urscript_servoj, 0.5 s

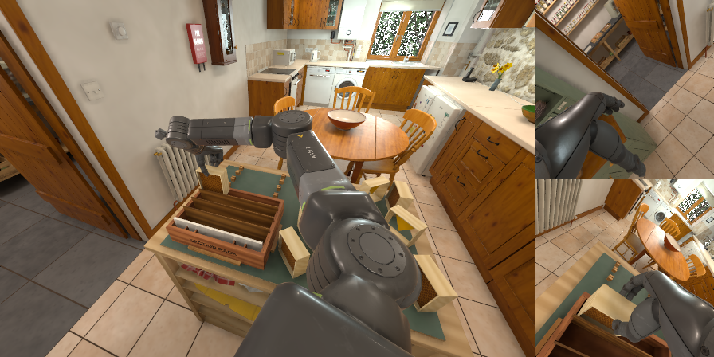R joints 97 53 -101 79 58 -94 102, 545 -457 203, 0 -1 -100, 25 -97 1, 41, tips 15 20 124, 24 75 125, 6 75 125, -9 40 58, -20 37 57. L joints -14 128 36 75 118 -76 9, 459 428 530, 0 0 -100, -100 0 0, 96, tips 15 12 123, 21 -106 124, 4 -106 125, -13 -107 122, -28 -104 102. Torso joints 367. Base. Head -57 38. Camera 40 -73 622, 42 -66 -62, -84 -54 0
servoj([1.6915, 0.9203, -1.7572, 1.3857, 1.0146, -1.6344, 1.7746]) # right
rq_move(147) # right
set_thumb([0.015, 0.020, 0.124]) # right
set_index([0.024, 0.075, 0.125]) # right
set_middle([0.006, 0.075, 0.125]) # right
set_ring([-0.009, 0.040, 0.058]) # right
set_little([-0.020, 0.037, 0.057]) # right
servoj([-0.2527, 2.2348, 0.6333, 1.3165, 2.0634, -1.3336, 0.1617]) # left
rq_move(0) # left
set_thumb([0.015, 0.012, 0.123]) # left
set_index([0.021, -0.106, 0.124]) # left
set_middle([0.004, -0.106, 0.125]) # left
set_ring([-0.013, -0.107, 0.122]) # left
set_little([-0.028, -0.104, 0.102]) # left
set_torso([0.367])
set_base([0.000, 0.000, 0.0000])
set_head([-0.9991, 0.6607])

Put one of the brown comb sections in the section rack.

servoj([1.6783, 0.9221, -1.7579, 1.3904, 1.0094, -1.6258, 1.7849]) # right
rq_move(185) # right
set_thumb([0.017, 0.038, 0.120]) # right
set_index([0.023, 0.064, 0.123]) # right
set_middle([0.006, 0.065, 0.122]) # right
set_little([-0.019, 0.037, 0.057]) # right
set_base([0.000, 0.000, 0.0001])
